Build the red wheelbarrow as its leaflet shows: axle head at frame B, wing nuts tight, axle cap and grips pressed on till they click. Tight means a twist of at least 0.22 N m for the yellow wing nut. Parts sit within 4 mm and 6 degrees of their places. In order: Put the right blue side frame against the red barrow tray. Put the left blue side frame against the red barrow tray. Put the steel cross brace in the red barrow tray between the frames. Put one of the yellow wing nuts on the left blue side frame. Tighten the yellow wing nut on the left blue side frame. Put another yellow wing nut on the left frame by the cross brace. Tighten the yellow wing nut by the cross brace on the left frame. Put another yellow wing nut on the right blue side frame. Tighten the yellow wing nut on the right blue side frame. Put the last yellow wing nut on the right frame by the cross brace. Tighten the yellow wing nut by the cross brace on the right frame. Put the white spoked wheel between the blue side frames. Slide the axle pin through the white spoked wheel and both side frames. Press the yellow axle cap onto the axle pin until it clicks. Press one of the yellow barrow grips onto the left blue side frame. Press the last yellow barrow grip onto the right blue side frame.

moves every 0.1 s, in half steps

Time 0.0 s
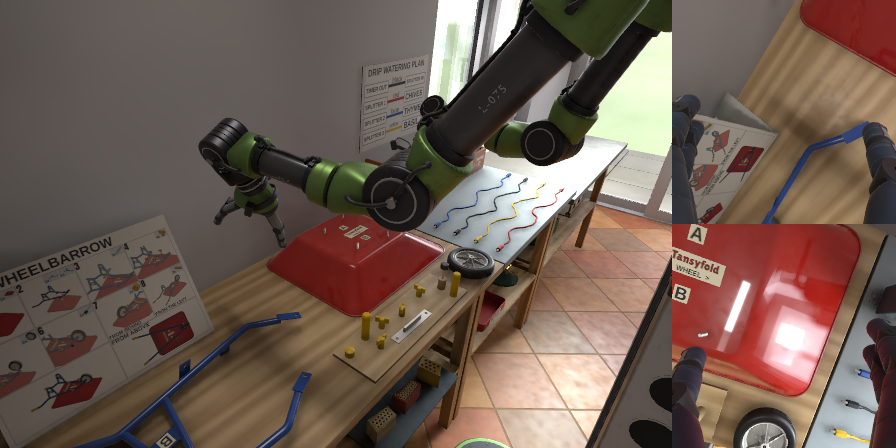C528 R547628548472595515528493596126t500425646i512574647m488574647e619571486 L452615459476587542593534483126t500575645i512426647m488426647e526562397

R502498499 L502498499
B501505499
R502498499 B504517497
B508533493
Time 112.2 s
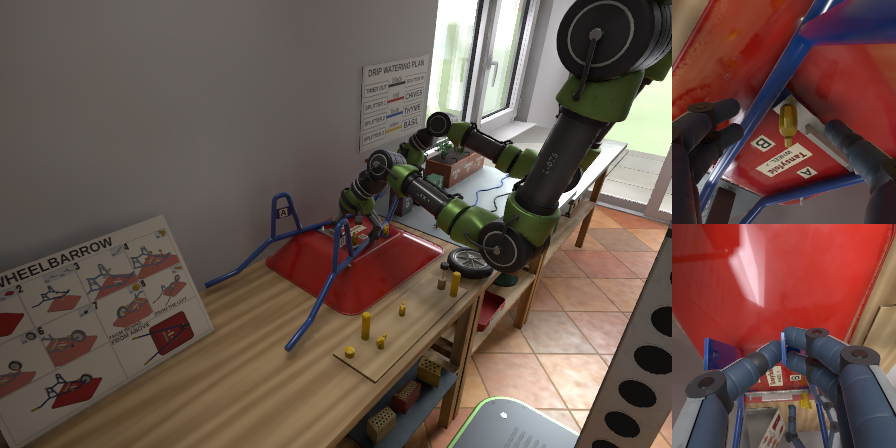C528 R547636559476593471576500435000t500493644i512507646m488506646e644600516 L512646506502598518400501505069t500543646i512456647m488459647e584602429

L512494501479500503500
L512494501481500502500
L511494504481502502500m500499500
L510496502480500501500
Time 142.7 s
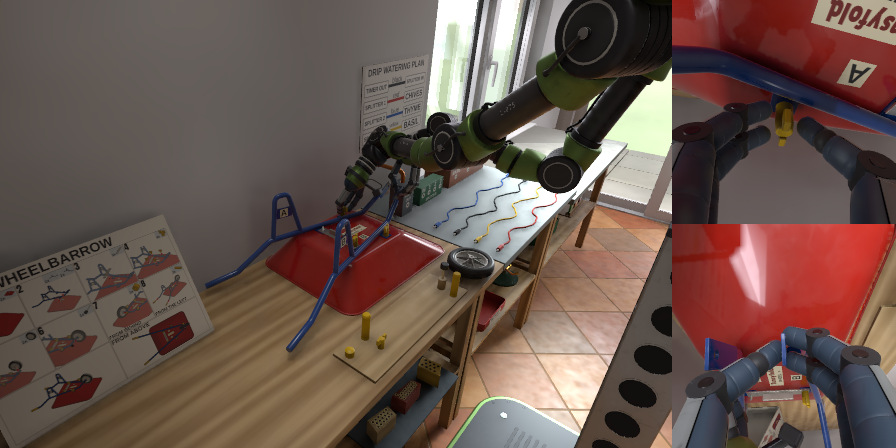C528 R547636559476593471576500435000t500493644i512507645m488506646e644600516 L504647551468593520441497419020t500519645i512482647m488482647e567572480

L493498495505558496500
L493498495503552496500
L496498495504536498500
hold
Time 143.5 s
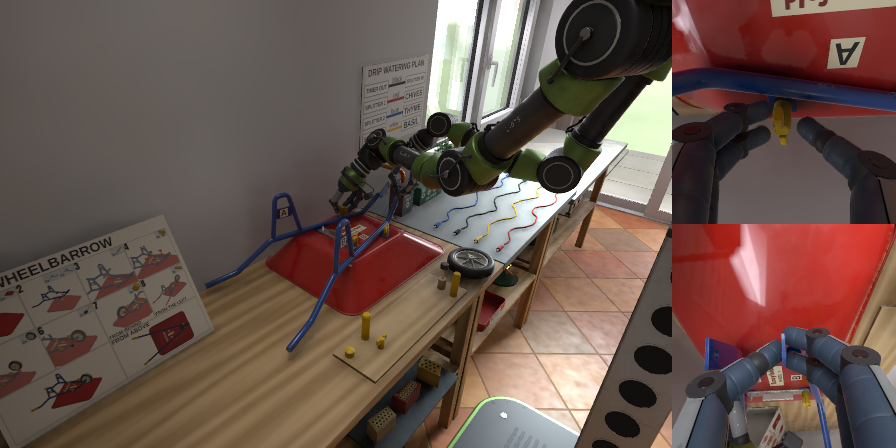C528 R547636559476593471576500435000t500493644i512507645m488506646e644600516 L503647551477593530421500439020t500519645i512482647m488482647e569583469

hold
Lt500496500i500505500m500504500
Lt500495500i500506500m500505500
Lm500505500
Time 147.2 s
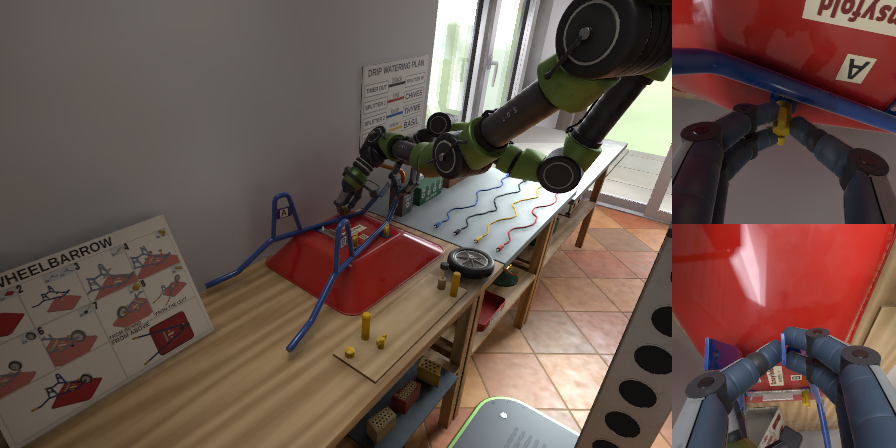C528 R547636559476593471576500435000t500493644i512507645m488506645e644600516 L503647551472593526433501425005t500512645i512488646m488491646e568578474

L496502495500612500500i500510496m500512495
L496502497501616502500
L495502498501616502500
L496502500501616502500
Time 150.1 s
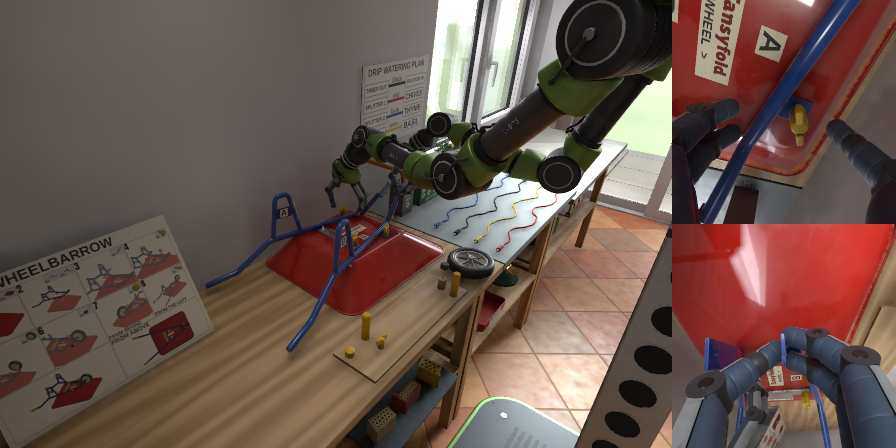C528 R547636559476593471576500435000t500493644i512507645m488506645e644600516 L506645550502600503411500546070t500544645i512456646m488457646e565583467

L510500497
L509500496
L509500496
L507500497
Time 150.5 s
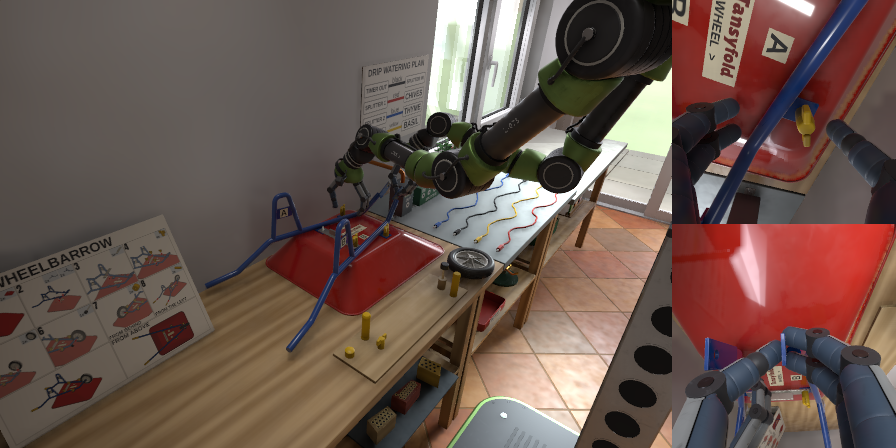C528 R547636559476593471576500435000t500493644i512507645m488506645e644600516 L507645550500600500411500546070t500544645i512456646m488457646e566583467

L507500497
hold
hold
hold
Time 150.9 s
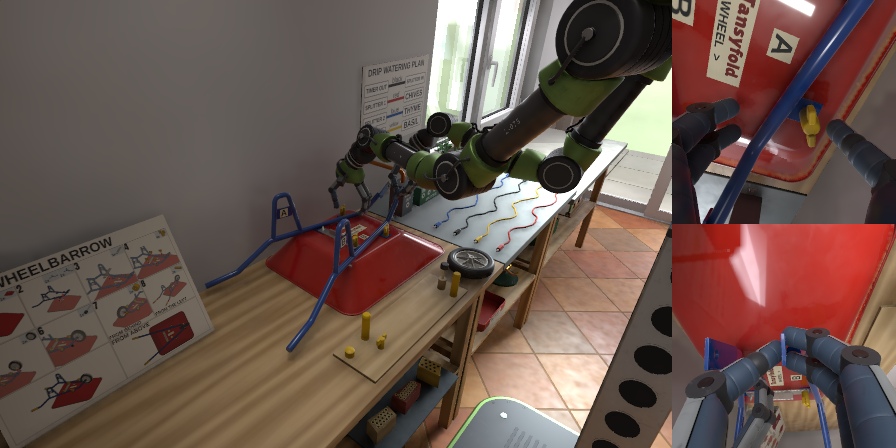C528 R547636559476593471576500435000t500493644i512507645m488506645e644600516 L508646549500600500411500546070t500544645i512456646m488457646e567583466

hold
L513500509
L526500517
L539500517
L545500507
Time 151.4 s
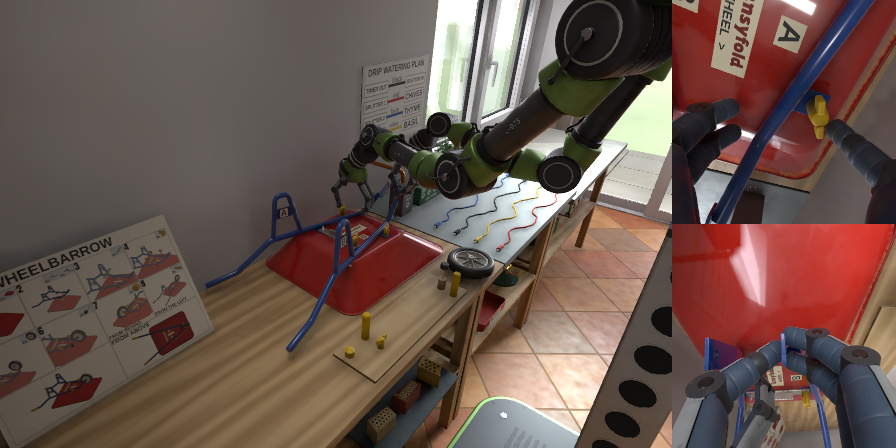C528 R547636559476593471576500435000t500493644i512507645m488506645e644600516 L511646551500600500411500546070t500544645i512456646m488457646e568583467

L544500490
L540500477500502500500
L527500463t500497500
L512500455t500496500
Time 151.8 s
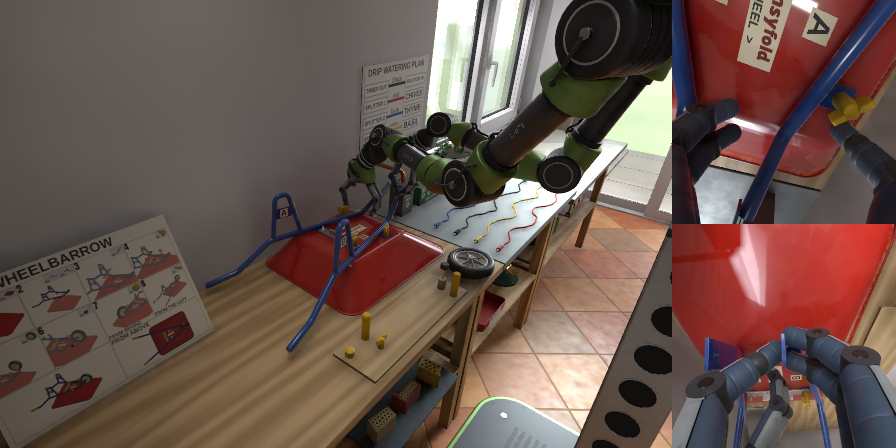C528 R547636559476593471576500435000t500493644i512507645m488506645e644600516 L517646549500600500411500546074t500547645i512456646m488457646e572587464

L494500454t500495500
L477500458
L464500471t500496500
L456500486
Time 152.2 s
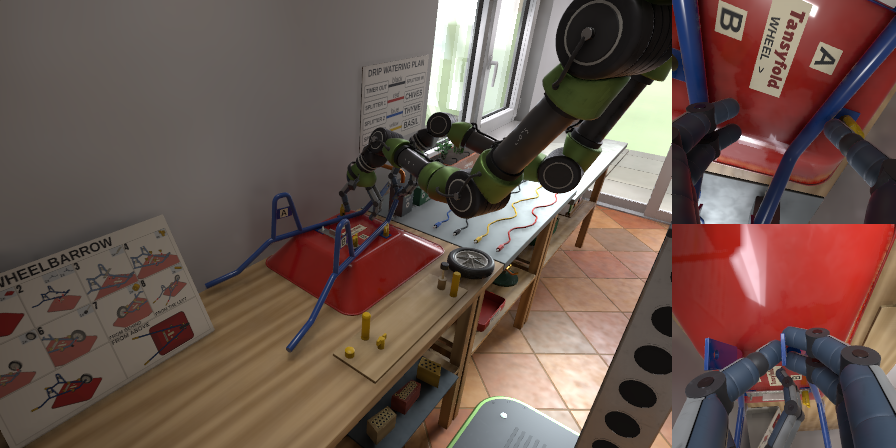C528 R547636559476593471576500435000t500493644i512507645m488506645e644600516 L515646543500600500412500547068t500541645i512456646m488457646e573590459

L454500506t500501500
L459500522
L472500533t500504500
L487500542t500505501
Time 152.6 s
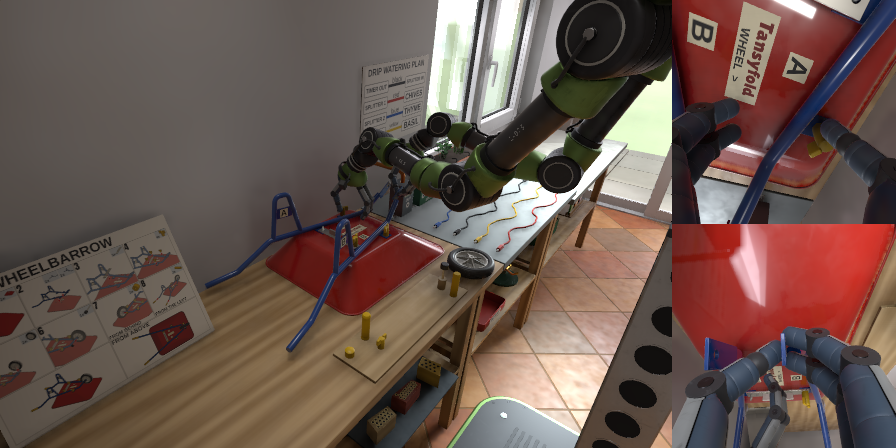C528 R547636559476593472576500435000t500493644i512507645m488506645e644600516 L509646544500600500412500547066t500539645i512456646m488457646e569587462

L505500544t500506501
L522498541t500506500
L537498531t500505500
L545498516
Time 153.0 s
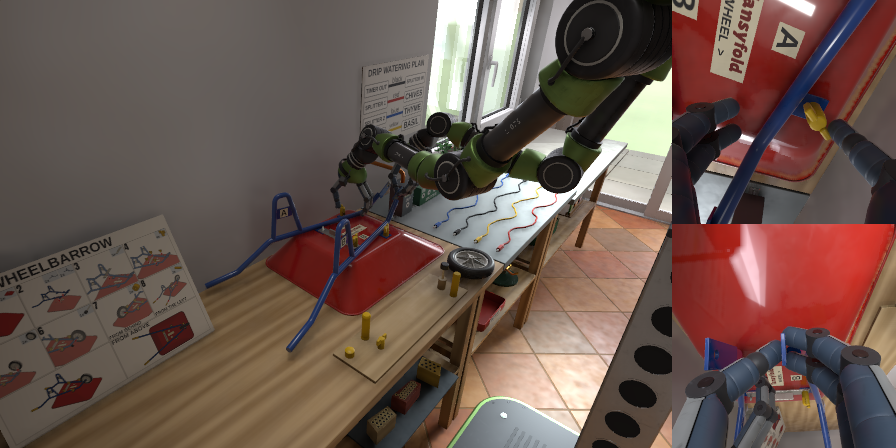C528 R547636559476593472576500435000t500493644i512507645m488506645e644600516 L509646550500600500411500546072t500545646i512456646m488457646e568583467

L547500495
L543500479t500498500
L532502465t500496500
L517502456t500495500
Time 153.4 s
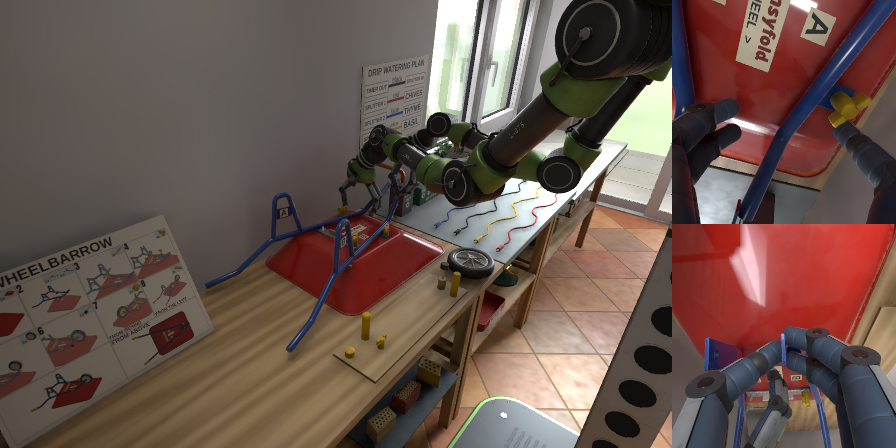C528 R547636559476593471576500435000t500493644i512507645m488506645e644600516 L517646549500600500412500547076t500550646i512456646m488457646e572587464

L498502454t500493500
L479502457t500493500
L465500468t500494500
L454500482
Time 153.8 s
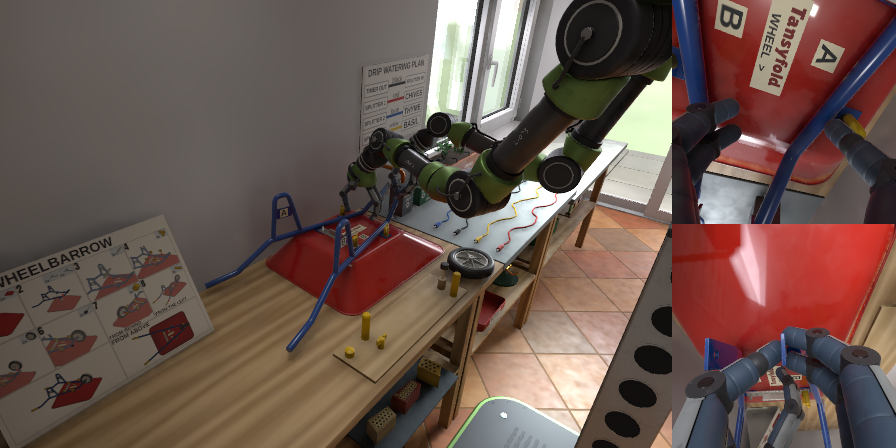C528 R547636559476593471576500435000t500493644i512507645m488506645e644600516 L516646543500600500412500547068t500542646i512456646m488457646e573590459

L454500502
L458500518t500502500
L471500532t500504500
L484500541t500505500
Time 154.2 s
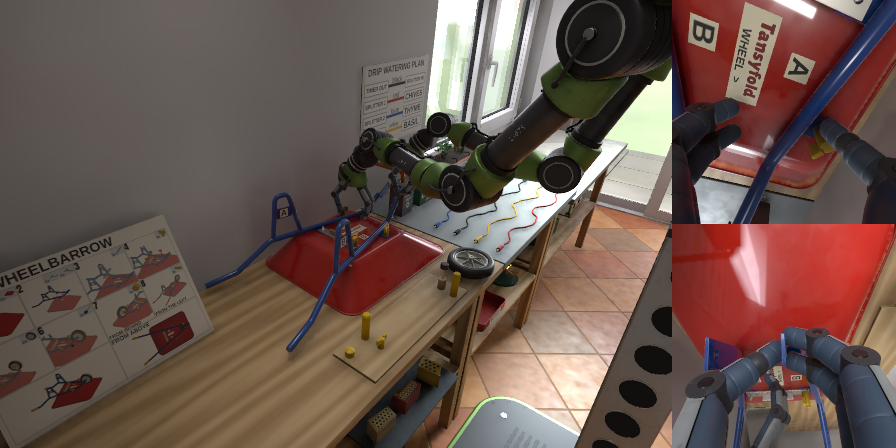C528 R547636559476593472576500435000t500493644i512507645m488506645e644600516 L509646544500600500412500547065t500539645i512456646m488457646e569587462

L501498544t500506500
L519498544t500506500
L535498532t500506500
L546500518
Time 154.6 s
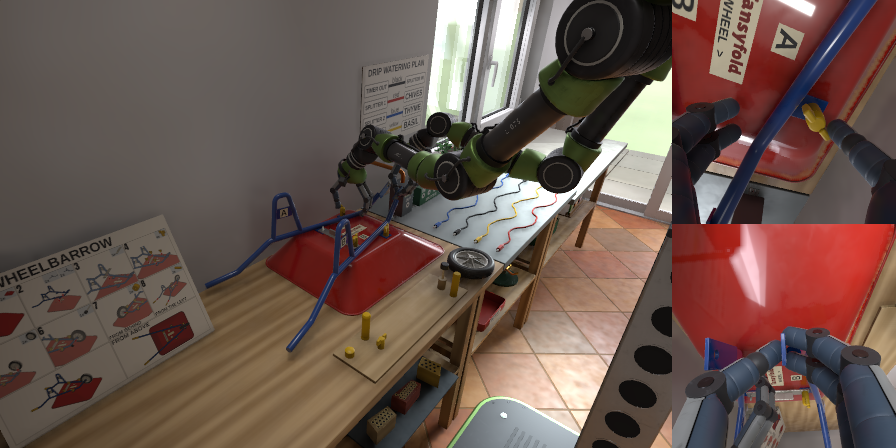C528 R547636559476593471576500435000t500493644i512507645m488506645e644600516 L510646550500600500411500546072t500546645i512456646m488457646e568583467

L548500499
L544500481t500499500
L533500467t500497500
L518500458t500495500
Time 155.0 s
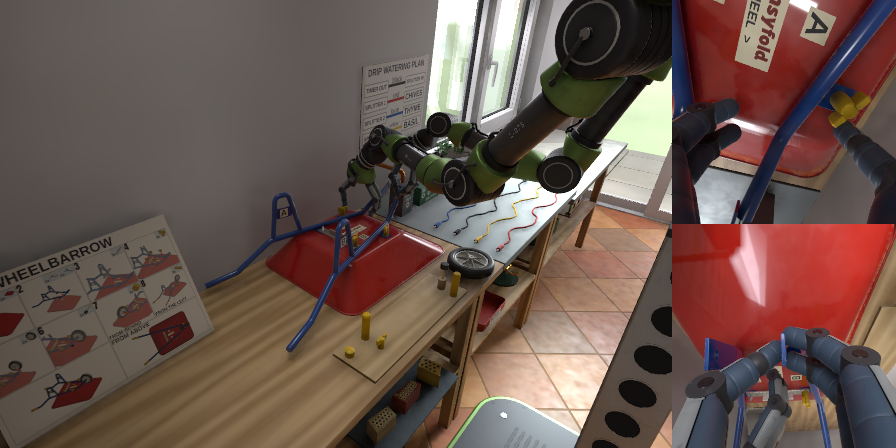C528 R547636559476593471576500435000t500493644i512507645m488506645e644600516 L517646549500600500412500547076t500550645i512456646m488457646e572587464

L500500453t500493500
L483502455t500493500
L466502465t500494500
L455502480
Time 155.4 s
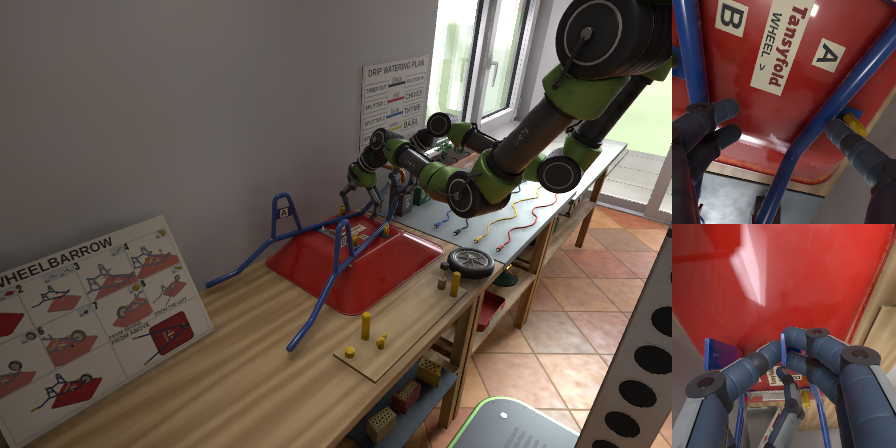C528 R547636559476593471576500435000t500493644i512507645m488506645e644600516 L516646543500600500412500547068t500542645i512456646m488457646e573590459

L453500500
L457500516
L468500531t500503500
L481500540t500505500
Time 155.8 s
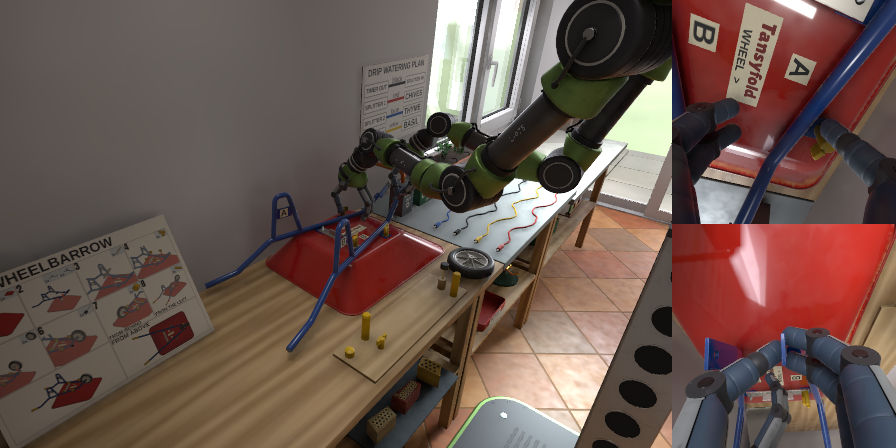C528 R547636559476593472576500435000t500493644i512507645m488506645e644600516 L509646544500600500412500547065t500539645i512456646m488457646e569587462

L499498545
L518498542t500506500
L533498533t500505500
L545500520t500504500
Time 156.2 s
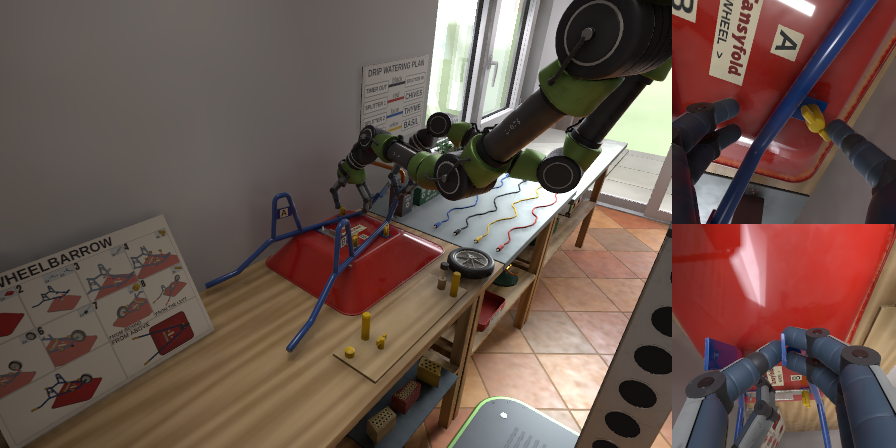C528 R547636559476593471576500435000t500493644i512507645m488506645e644600516 L510646550500600500411500546072t500545645i512456646m488457646e568583467

L547500502t500501501
L546500485
L534500468t500497501
L520500459t500495500
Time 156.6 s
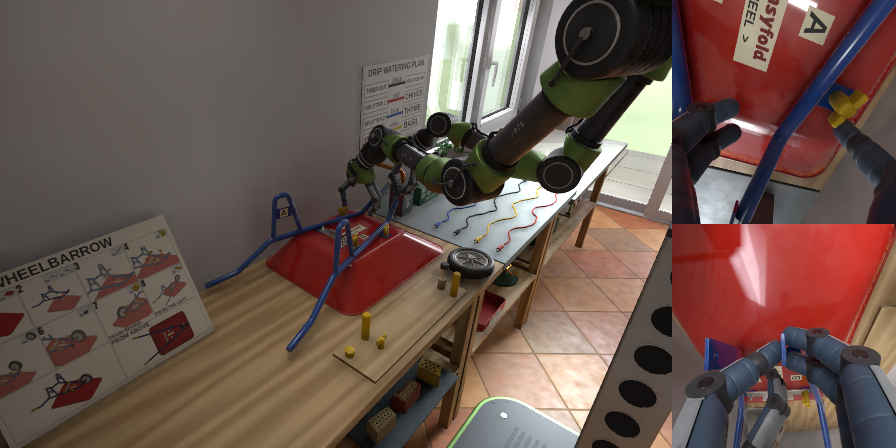C528 R547636559476593471576500435000t500493644i512507645m488506645e644600516 L516646549500600500411500547077t500550646i512456646m488457646e572587464

L503502454t500493500
L486502456t500492500
L468502465t500494500
L458500478t500496500
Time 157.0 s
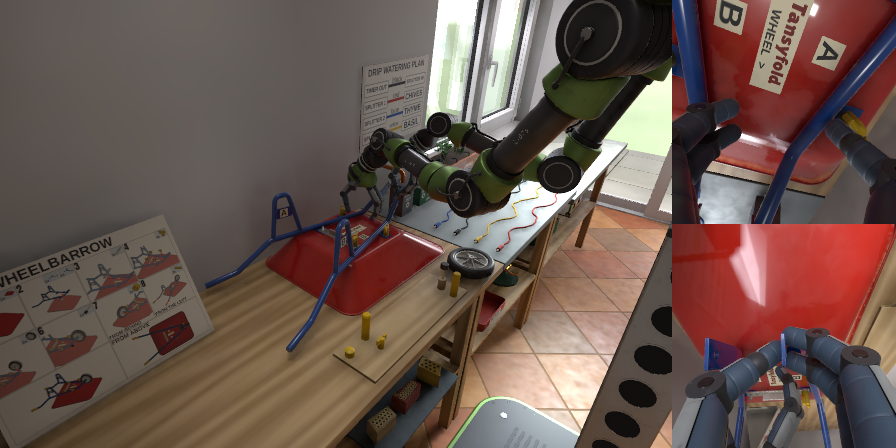C528 R547636559475593471576500435000t500493644i512507645m488506645e644600516 L516646543500600500412500547068t500542646i512456646m488457646e573590459

L457500494t500499500
L461500507t500501500
L471500518t500503500
L480500523t500505500
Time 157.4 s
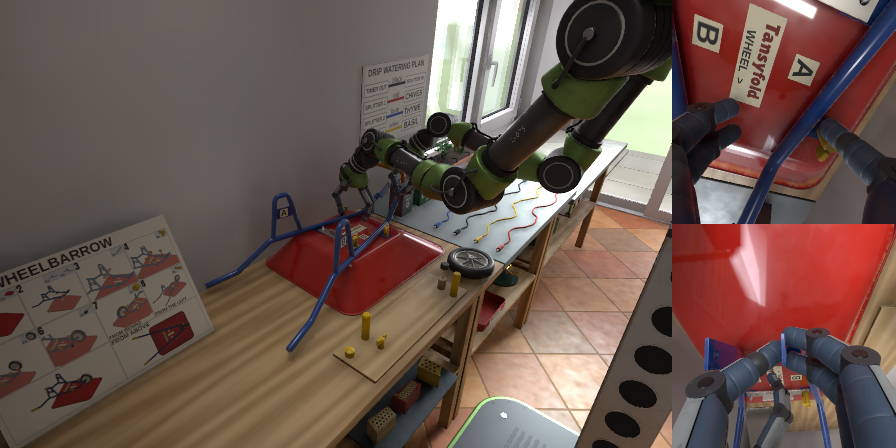C528 R547636559476593471576500435000t500493644i512507645m488506645e644600516 L510646543500600500412500547065t500539646i512456646m488457646e570588461

L486500522t500506500
L493500519t500507500
L498498514t500506500
Lt500506500
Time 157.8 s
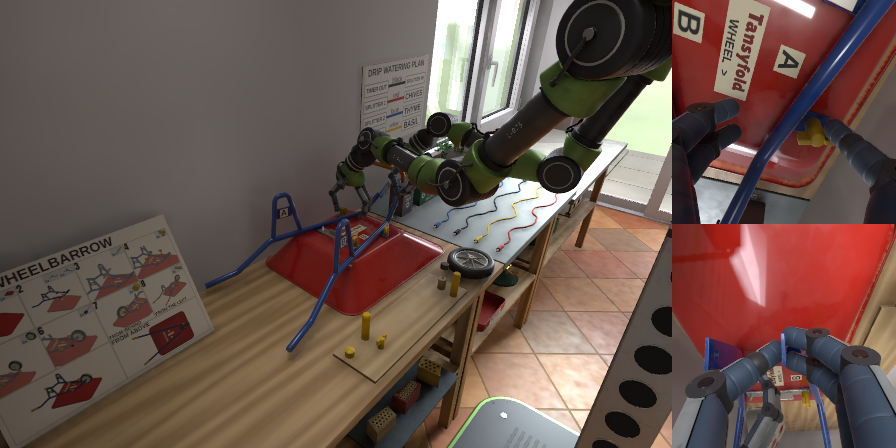C528 R547636559476593472576500435000t500493644i512507645m488506645e644600516 L508646546500600500411500546069t500543646i512456646m488457646e568586464

hold
hold
hold
hold
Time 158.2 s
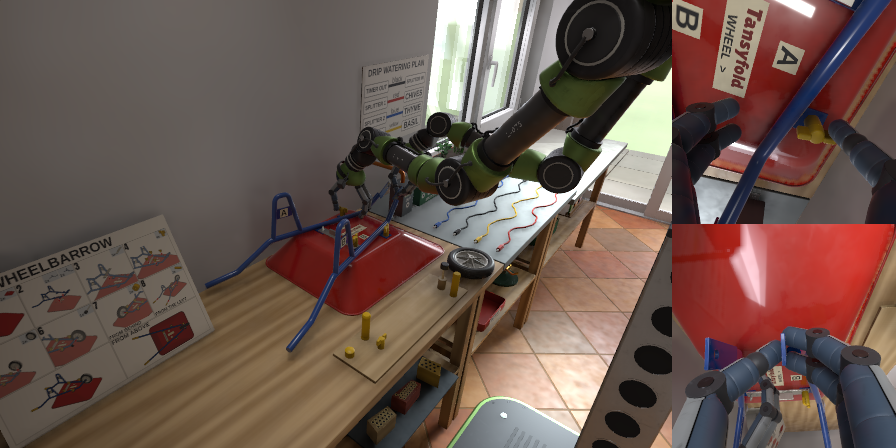C528 R547636559476593471576500435000t500493644i512507645m488506645e644600516 L508646547500600500411500546072t500546646i512456646m488457646e568585464

hold
L497500504503484501500t500497500i500505501m500504501
L497500508504466500500t500496500m500505500
L495500513509444500500t500495500i500505500m500505500
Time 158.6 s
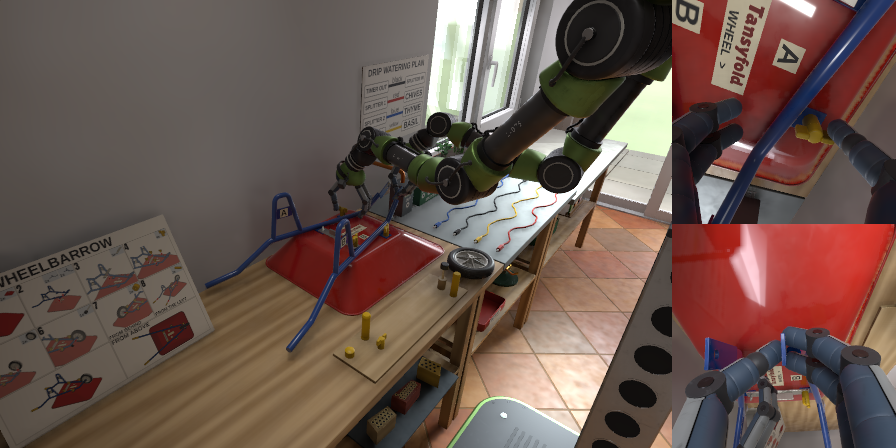C528 R547636559476593471576500435000t500493644i512507645m488506645e644600516 L508646547500600501409499541068t500544646i512459647m488460647e568585465

L496500515512428501500t500495500i500505500m500505500
L495500513514414502500t500495500i500505500m500505500
L493500512514406502500t500495500i500505500m500505500
L490500511514404502500t500495500i500505500m500505500
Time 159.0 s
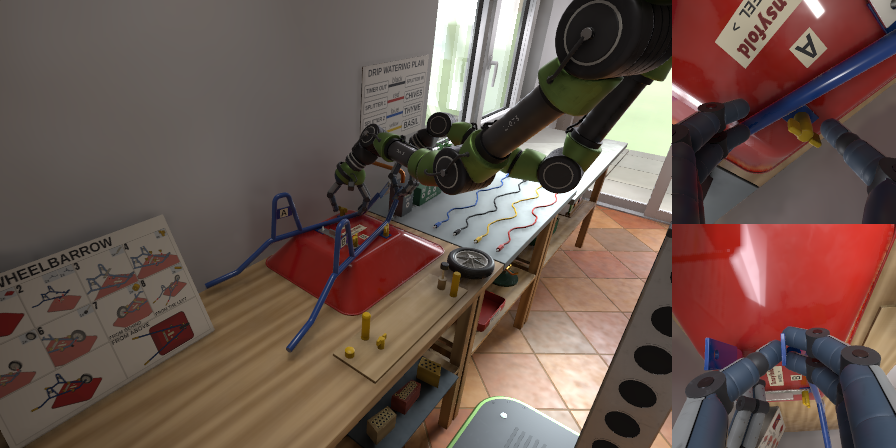C528 R547636559476593471576500435000t500493644i512507645m488506645e644600516 L507647550498600508400498500057t500539646i512465647m488465647e567581470

L487498511512408503500t500495500i500505500m500505500
L485498510512414503500t500495500i500505500m500505500
L484496508511424504500t500495500i500505500m500505500
L487498504510438502500t500495500i500505500m500505500
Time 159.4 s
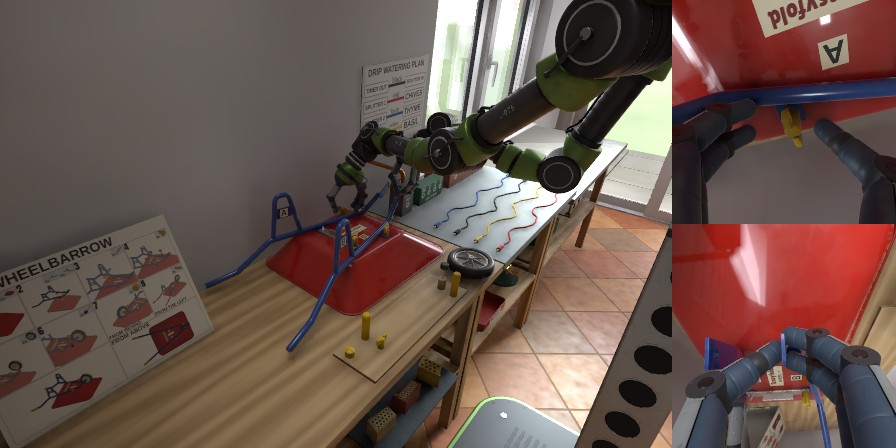C528 R547636559476593471576500435000t500493644i512507645m488506645e644600516 L505646552492599513411499454046t500533646i512470647m488470647e564573478

L489500501507454501500t500495500i500505500m500505500
L493500499504472500500t500494500i500505500m500505500
L495500498t500494500i500505500m500505500
L496498497500494500500t500494500i500505500m500505500
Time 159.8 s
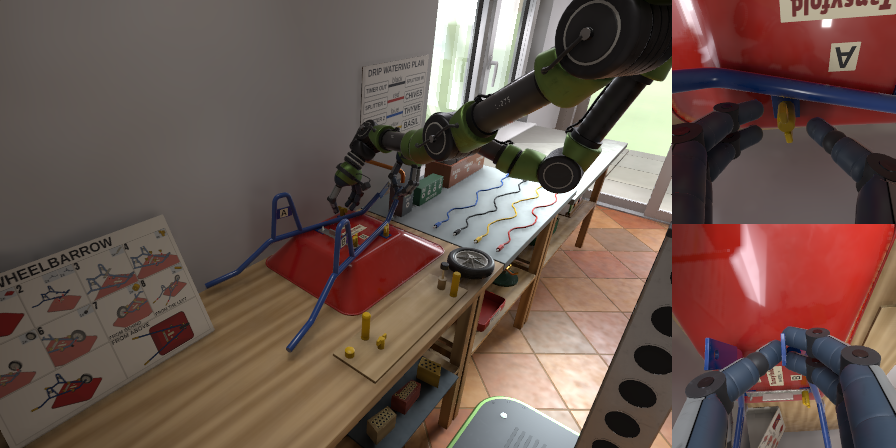C528 R547636559476593471576500435000t500493644i512507645m488506645e644600516 L503646552489598514422500437033t500526646i512476647m488476647e562567482

L497500495t500494500i500505500m500505500
Lt500494500i500505500m500505500
Lt500494500i500505500m500505500
Lt500494500i500505500m500505500
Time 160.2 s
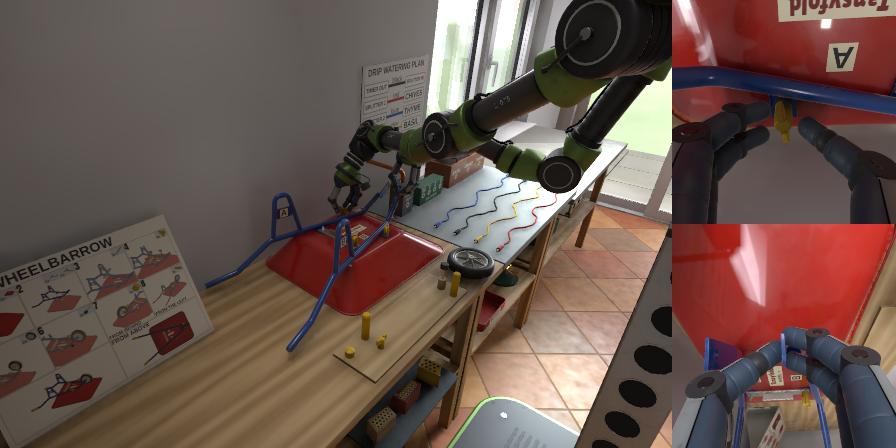C528 R547636559476593471576500435000t500493644i512507645m488506645e644600516 L503647552489598514423500436021t500519646i512482647m488482647e561567482

Lt500494500i500505500m500505500
Lt500494500i500505500m500505500
Lt500494500i500505500m500505500
Lt500499500i500501500m500505500
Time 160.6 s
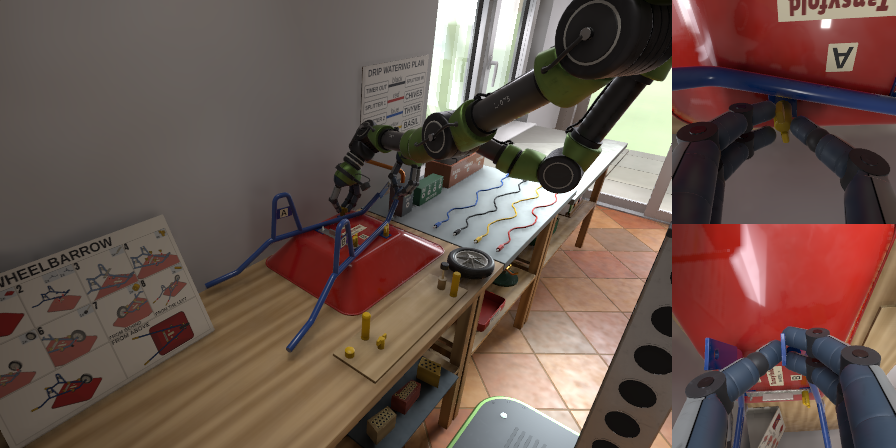C528 R547636559476593471576500435000t500493644i512507645m488506645e644600516 L503647552489598513423500436010t500514646i512486647m488487647e561567482

Lm500505500
Lm500505500
Lm500506500
Lt500492497i500507498m500505498
Lt500480490i500516493m500513493
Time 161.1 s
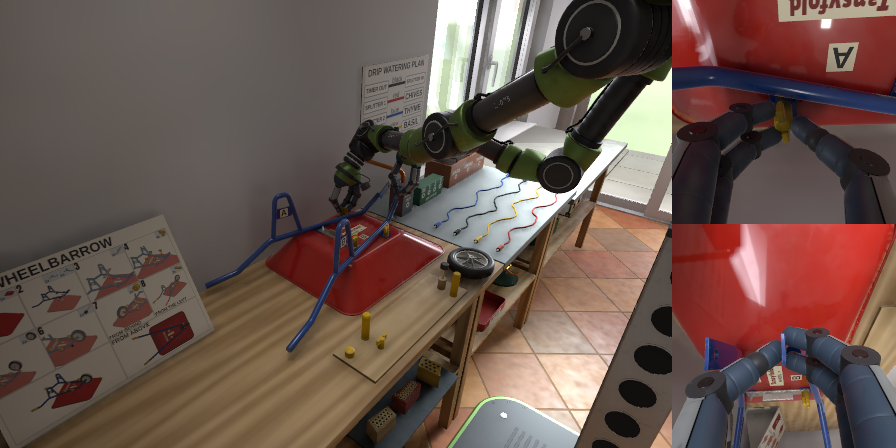C528 R547636559476593471576500435000t500493644i512507645m488506645e644600516 L503647552489598514423500436008t500514646i512486647m488492647e561567482

L499500498500502500500t500470482i500524488m500521487
L499500498499516498500t500468480i500526487m500523486
L499498498497532499500t500472483i500524489m500521488
L499498498496544497500t500478488i500519491m500517491
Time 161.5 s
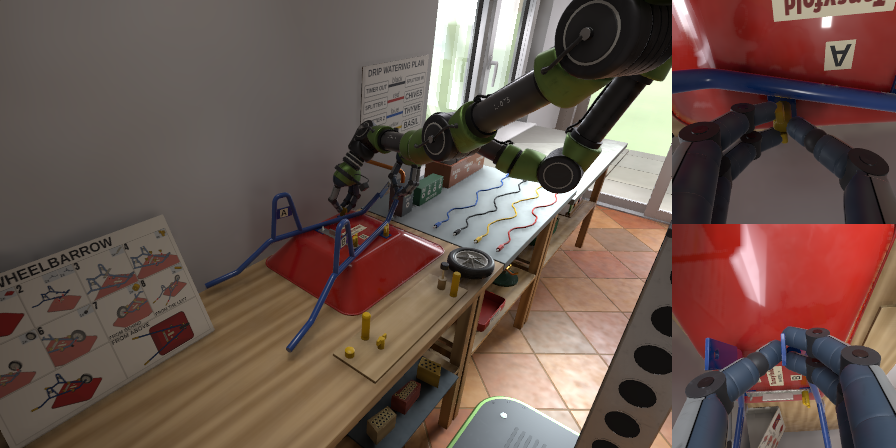C528 R547636559476593471576500435000t500493644i512507645m488506645e644600516 L503647552490599514419500441004t500511644i512487646m488493646e562568481

L499498498496550497500t500479489i500518492m500516492
L499498498496552497500
L499498498496552500500t500476487i500521490m500519490
L500498500496552500500t500473484i500523488m500521488
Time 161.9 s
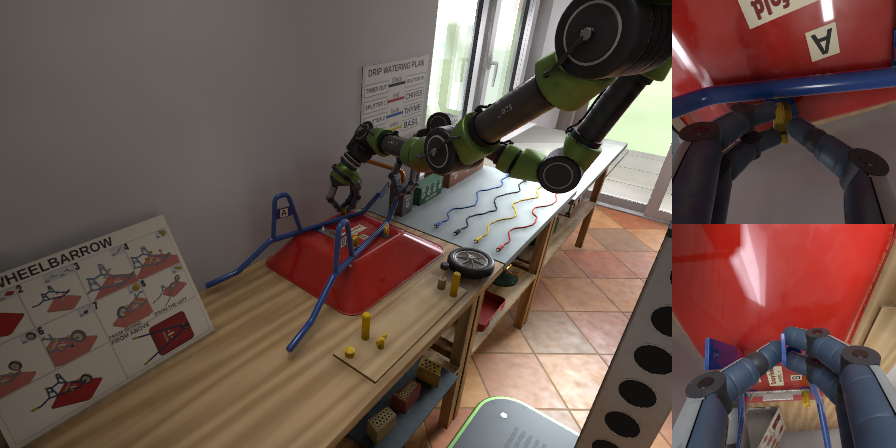C528 R547636559476593471576500435000t500493644i512507645m488506645e644600516 L503647552496599513406501465004t500511644i512487646m488493646e563574476

L500498500496552500500t500470482i500525487m500523486
L500498500496554500500
L500498500496554500500m500523487
L502498499496554500500t500473484i500524488m500521488
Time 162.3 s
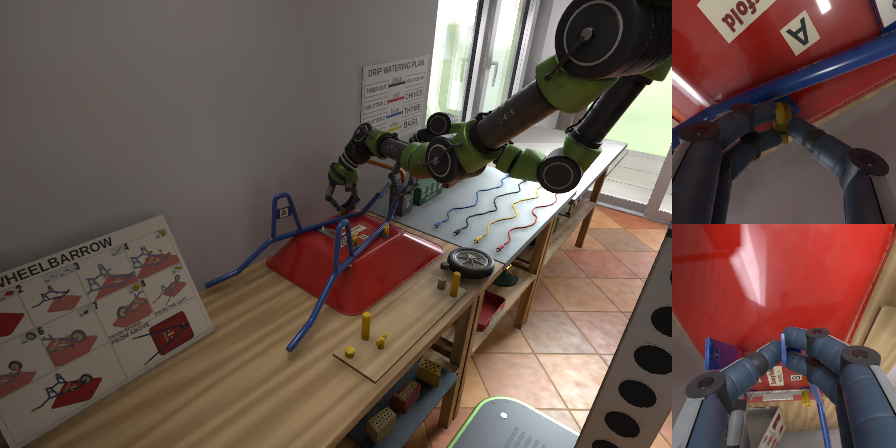C528 R547636559476593471576500435000t500493644i512507645m488506645e644600516 L503647552499599512400500493004t500511644i512487646m488493646e563577473

L502498499496554500500t500472484m500522488
L502498499496552502500t500471482i500525487m500523487
L502498499496552502500
L502498499496552502500
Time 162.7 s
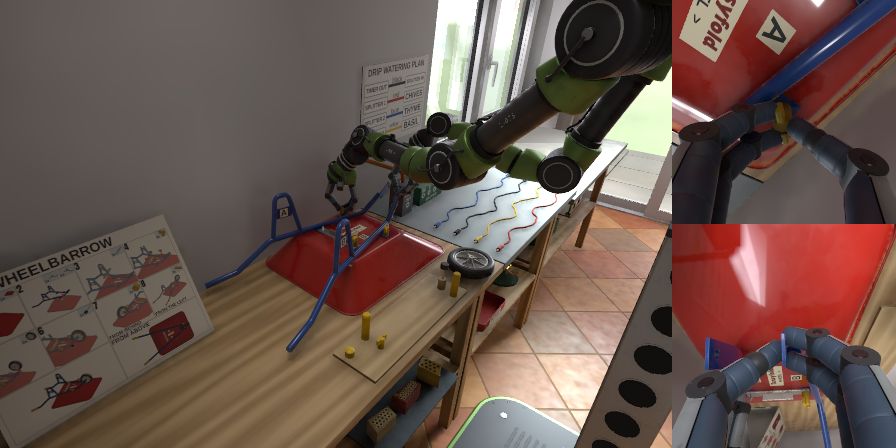C528 R547636559476593471576500435000t500493644i512507645m488506645e644600516 L503647552502600509402500521004t500511644i512487646m488494646e563579470

L502498499496554500500
L502498499496554502500
L502498499496554502500
L502496499495554503500
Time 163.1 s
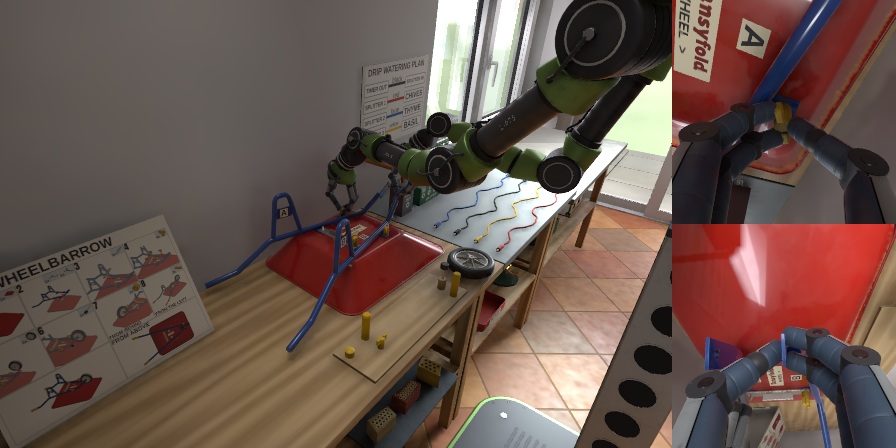C528 R547636559476593471576500435000t500493644i512507645m488506645e644600516 L503647552503600506412500547004t500511644i512487647m488494645e563581468

L501496497495554503500i500527486m500521488
L501498497495554504500
L501498497497550504500
L501498497499536503500
